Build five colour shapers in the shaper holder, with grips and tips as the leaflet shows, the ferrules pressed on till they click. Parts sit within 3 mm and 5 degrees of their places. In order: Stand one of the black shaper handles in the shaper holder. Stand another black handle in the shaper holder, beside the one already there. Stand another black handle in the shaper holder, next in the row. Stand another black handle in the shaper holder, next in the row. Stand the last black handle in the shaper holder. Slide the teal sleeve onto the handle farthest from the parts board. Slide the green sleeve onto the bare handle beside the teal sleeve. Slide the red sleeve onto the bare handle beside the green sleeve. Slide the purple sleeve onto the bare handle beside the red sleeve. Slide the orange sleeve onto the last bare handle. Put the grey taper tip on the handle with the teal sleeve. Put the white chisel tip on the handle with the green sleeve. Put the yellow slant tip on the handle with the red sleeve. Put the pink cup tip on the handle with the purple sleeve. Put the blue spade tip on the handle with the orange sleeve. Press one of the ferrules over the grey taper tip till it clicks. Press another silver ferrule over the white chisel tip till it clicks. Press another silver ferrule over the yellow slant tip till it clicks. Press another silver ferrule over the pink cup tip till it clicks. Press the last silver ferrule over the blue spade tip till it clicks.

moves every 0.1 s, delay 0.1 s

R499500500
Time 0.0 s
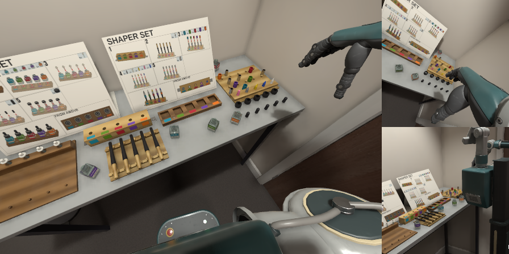C556 R578560326500600499475501597096t515488623i521606624m504606625r487607622l472604602e612515226

hold
Ri501500500r500489501l500498501
Ri502500500m501500500r500458494l502476507
Rm502500500r502437467l506446496
Rm502500500r503451448l507440468
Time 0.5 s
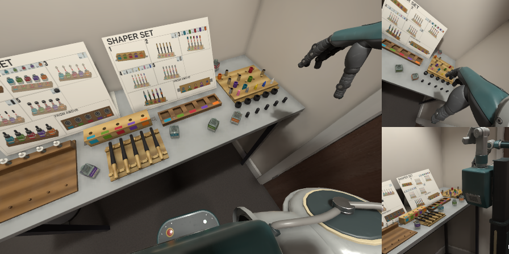C556 R578560326500600499475501597096t515488623i523605624m505606625r487575619l473587608e612515226

Ri501500500l505464455
Rl501491466
Rl500501485
Rr500501495
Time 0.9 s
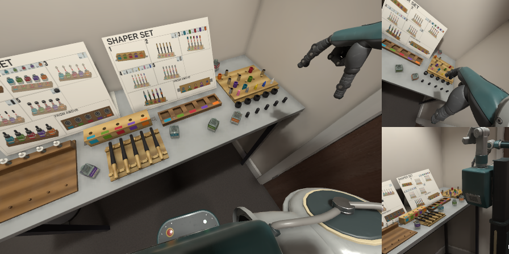C556 R578560326500600499475501597096t515488623i524605624m506606625r490539571l479538563e612515226

Rl500500497 B499503499
B495509495
R498499499 B491519489
B486529483
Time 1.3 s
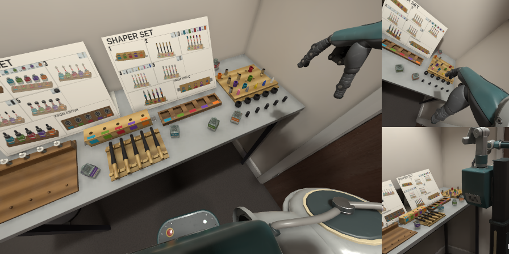C556 R577561326499600499475501597096t515488623i524605624m506606625r490540566l478539560e612515226

B481539478
B477547474
B474553470
B473558467
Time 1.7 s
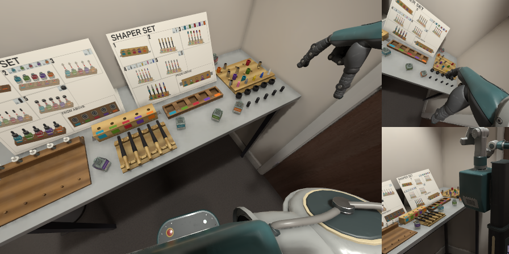C556 R577560326500600499475501597096t515488623i524605624m506606625r490540566l478539559e613515229

B471563465
B470566463
B469567462
B470565463
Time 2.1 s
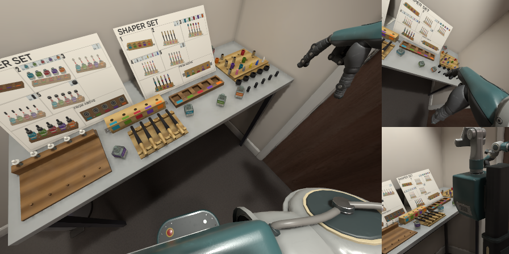C556 R577560326500600499475501597096t515488623i524605624m506606625r490540566l478539559e614515230

B470563465
B472559467
B474554469
B478548472
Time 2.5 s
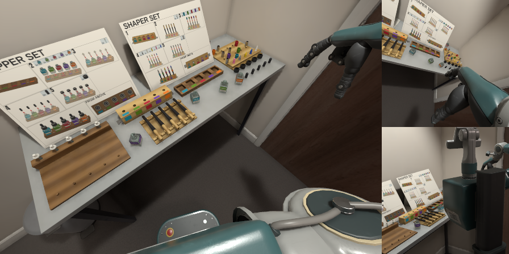C556 R578560326499600499475500597096t515488623i524605624m506606625r490540566l478539559e614515229

B481540477
B485531482
B489521488
B494512493
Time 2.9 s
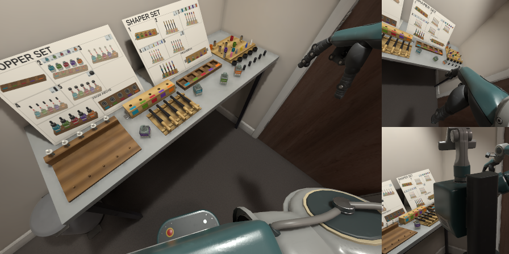C556 R578560327500600500475500597096t515488623i524605624m506606625r490540566l478539559e613515228

hold
hold
hold
hold
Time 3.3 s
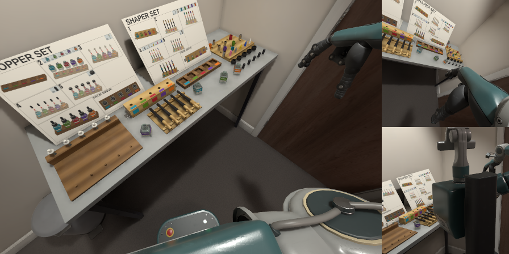C556 R578560326499600499475500597096t515488623i524605624m506606625r490540566l478539559e612515226

hold
hold
hold
hold
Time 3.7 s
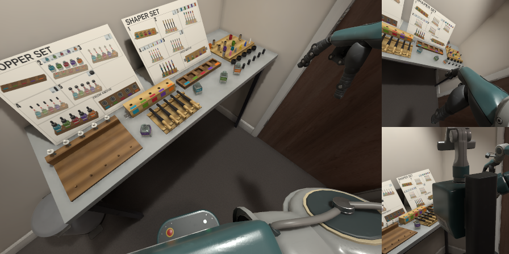C556 R578560326500600499475501597096t515488623i524605624m506606625r490540566l478539559e612515226

hold
Re506511503
Re512523506
Re514528508
Re513528509
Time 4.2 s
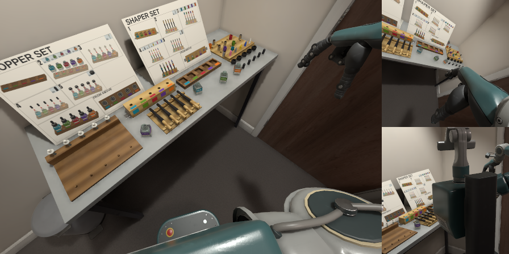C556 R578560326500600499475500597096t515488623i524605624m506606625r490540566l478539559e614519227

R496501500500499500500t500503501i500494501m500497500e512527510
R486506501500494500500t500508501i500489501m500492500e509521515
R474511503500488499500t500512501i500486500m500488500
R464515505499483499500t500512500i500488500m500488500
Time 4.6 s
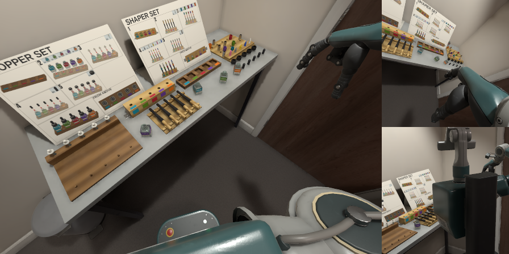C556 R576561327499600500472500596094t515491624i524598625m506603625r490540566l478539559e618529231

R458516507500480499500t500511500i500488500m500488500
R457516507500479499500t500512500i500487500m500488500
R457515507500479499500t500514500i500488500m500488500
R457514506499480500500t500512500i500488500m500488500
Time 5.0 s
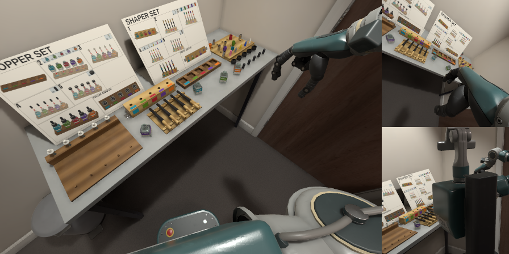C556 R561567329501600499448501585062t515507624i524581625m506586625r490540566l478539559e621534244

R457513506500480500500t500510500i500489500m500488500
R458512506500479500500t500509500i500495500m500488500
R457512506500479499500t500508500i500497500m500495500
R457512506500480499500t500503500m500496500
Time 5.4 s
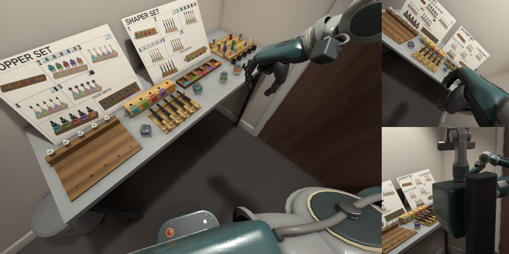C556 R544573331502600499426502567033t515521624i524568625m506571625r490540566l478539559e621546264

R457512506500480499500m500499500
R458512505500479500500t500506499i500496499m500495499r500500499e474532547
R458513504500479500500t500502500i500499500m500499500r499500500
R459513504500480500500t500505499i500498499m500497499r500500499
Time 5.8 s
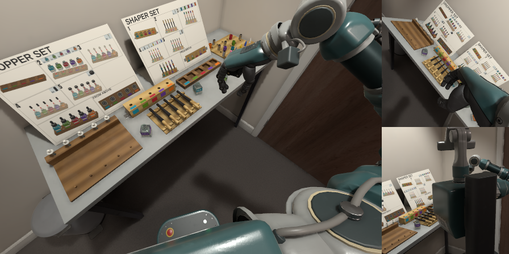C556 R527578334503600500409503542025t515526624i524566625m506566625r490540566l478539559e611562287

R459514505500480499500t500499500i500502500m500502500r500500501
R459515505500480499500
R459515505500479500500
R460517504500479500500
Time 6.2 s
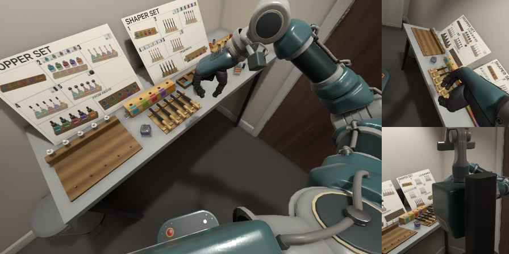C556 R511583336504600500401504515023t515528624i524566625m506566625r490540566l478539559e598572303

R461518504500480500500
R462520504500480500500
R462522504500480500500
R463524504500479500500
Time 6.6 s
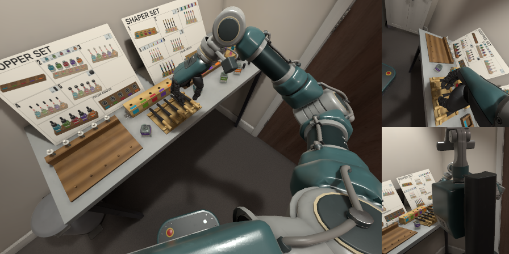C556 R496591339504600501401504486025t515527624i524567625m506567625r490540566l478539559e582578313

R464526504501479500500
R465527504501479500500e464506513
R466530503500480499500e465503511
R468532503500480499500
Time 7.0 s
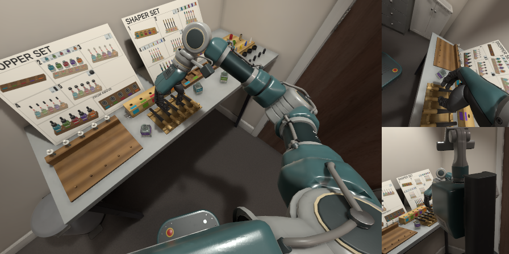C556 R481601341504600502410504458025t515527624i524567625m506567625r490540566l478539559e567582319

R470534503500480500500
R475530502501483500500
R482523501501488500500
R491513500501493500500
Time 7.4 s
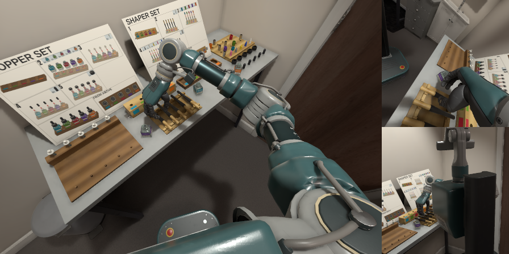C556 R469615342504600503424505435025t515527624i524567625m506567625r490540566l478539559e553585322

hold
hold
R499499499
hold
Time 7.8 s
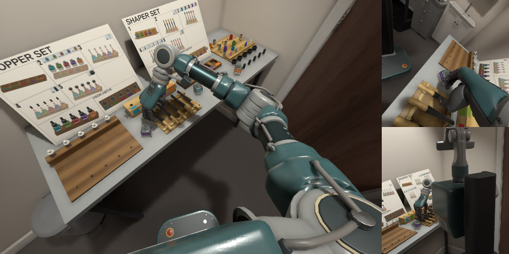C556 R467618343504600504429505430025t515527624i524567625m506567625r490540566l478539559e549586322

R500502500i500499500m500499500
R503506502499500499500t500504500m500498500r500500499
R504511503t500501500
R502515501t500501500
R500516499t500504499i500498500m500498499r500501498l501501498
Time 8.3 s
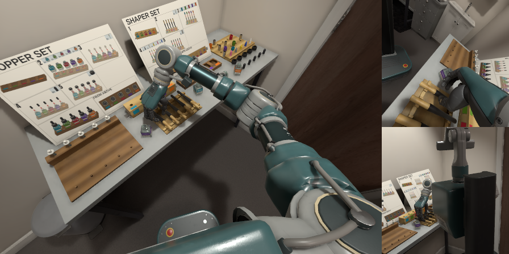C556 R468621344505600503429505430021t515529624i524566625m506565625r490540566l478539559e549587322

R500513499t500499500i500500501m500501500r500500501l501500500
R500508499t500503500i500499500m500499500r500501500
Rt500503500m500498500r500500497l500500498
Rt500499500m500501500r500500501l500500501
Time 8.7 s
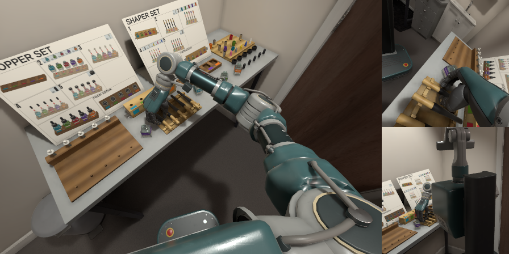C556 R469626344505600503429505430020t515530624i524565625m506565625r490540566l479539559e549589321

Rt500502500i500497500m500499500r500499500l500501500
Rt500503500i500497500r500501498l500501498
Rt500504499r500500497
Rt500503499i500497500m500498500r500500497
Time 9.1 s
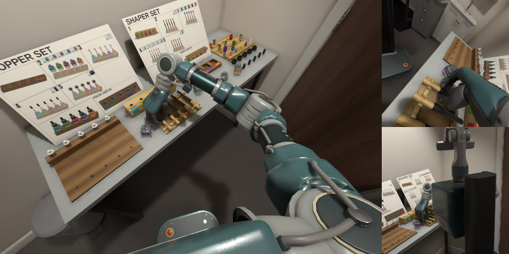C556 R469626344505600503429505430015t515533624i524562625m506564625r490540564l479540558e550589321

Rt500503499r500500497l500500498
Rl500501498
Ri499497499m500498500r500501498
Rt500504500
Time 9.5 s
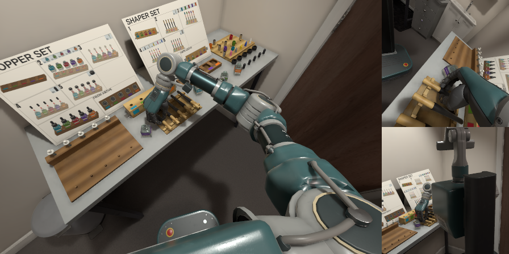C556 R469626344505600503429505430013t515533624i524562626m506562625r490540560l478540555e550589321

Rt500504499
Ri500497499
Rt501505499m500498499
hold
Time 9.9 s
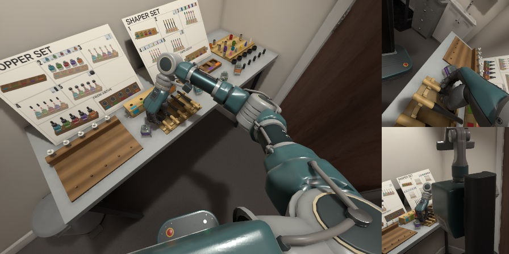C556 R469626344505600503429505430013t515533624i524561625m506561625r490541559l478541554e550589321

R499500498
hold
hold
hold
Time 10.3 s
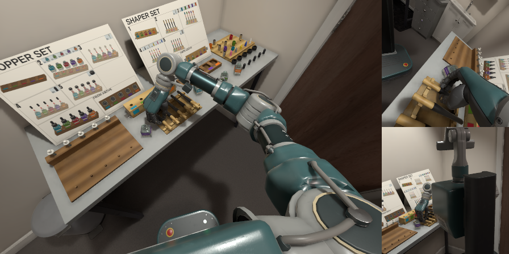C556 R468626344505600503429505430013t515533624i524561625m506561625r490541559l478541554e550589321

R499491498499501500500
R499484499498502501500
R499481500496507502500
R499486501493512504500
R498488501490515505500
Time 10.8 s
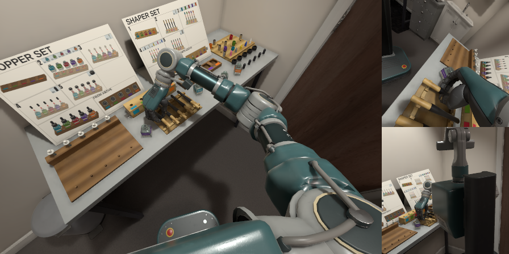C556 R468621344503600500426502433012t515533624i524561625m506561625r490541559l478541554e550588321

R497489502489516505500
R497489503489517505500
R496489503490517506500e510505496
R496489503490517506500e510505496
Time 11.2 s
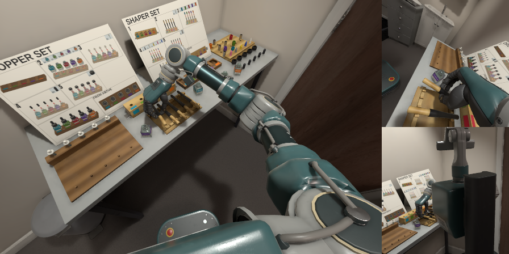C556 R467617344495599485413488452012t515533624i524561625m506561625r490541559l478541554e553590320

R495489503490516506500e509505496
R494489503489516506500
R493490503489517506500
R493490504489517505500
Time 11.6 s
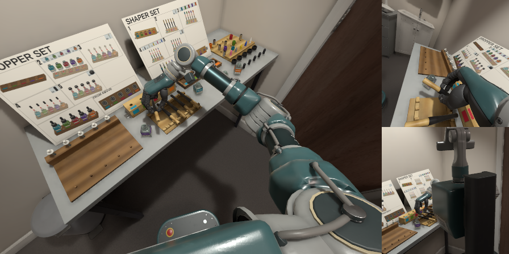C556 R465612346482595474406475476012t515533624i524561625m506561625r490541559l478541554e557592318

R494491504490517505500
R493490504490517506500
R492491503490517506500
R492491503489516506500
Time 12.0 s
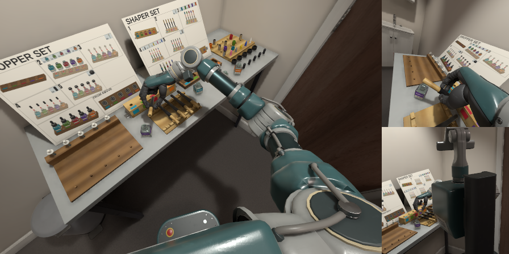C556 R462608347468588466406467503012t515533624i524561625m506561625r490541559l478541554e560595315

R492492503489516506500
R492493504490517506500
R491493504490517505500
R491493503490517505500
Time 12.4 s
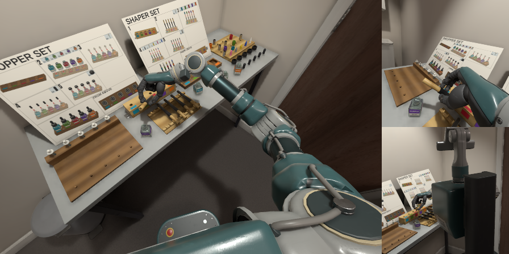C556 R458604349452579462413462530012t515533624i524561625m506561625r490541559l478541554e563599312

R491493503489517506500i499497499m500499500
R491494503490517506500e507504494
R491494504490516506500
R490494503490516505500
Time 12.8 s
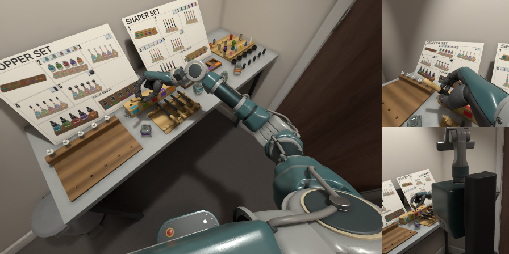C556 R454601351438569464426462555013t515533624i524561625m506561625r490541559l478541554e565601309

R489495503489517506500
R489495503489517506500
R490496503489517506500
R489496502490517505500
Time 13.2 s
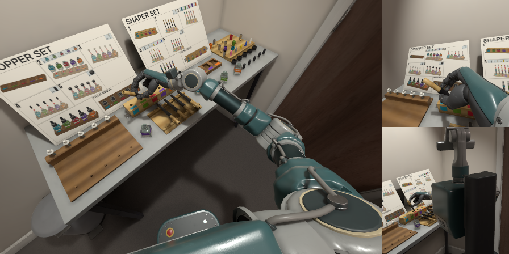C556 R449599353425559470444467576013t515533624i523561625m506561625r490541559l478541554e567603307

R489497502490517505500
R488497502489516505500
R489498503489517506500
R488498503489517506500
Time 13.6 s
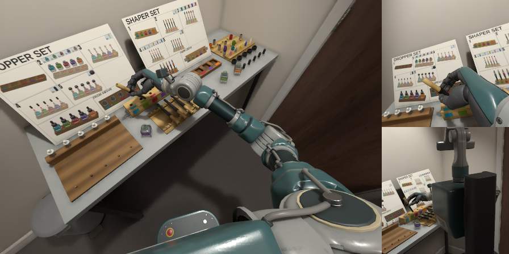C556 R445597355415550481465476590013t515533624i523561625m506561625r490541559l478541554e562609304

R489499502490517505500
R488499502490517505500
R489500503489517505500
R488500503489517505500e468514485
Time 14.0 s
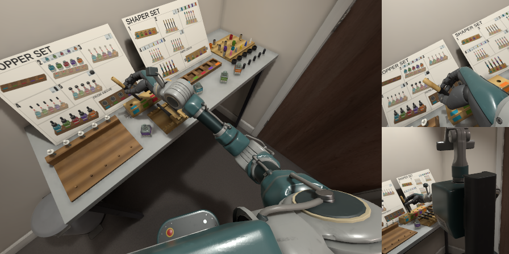C556 R441596357409541495489488599013t515533624i523561625m506561625r490541559l478541554e549620296

R488501503489517505500e476506493
R488502502490517505500e480502498
R488502502490517505500e481500500
R489502502491515505500e483498502
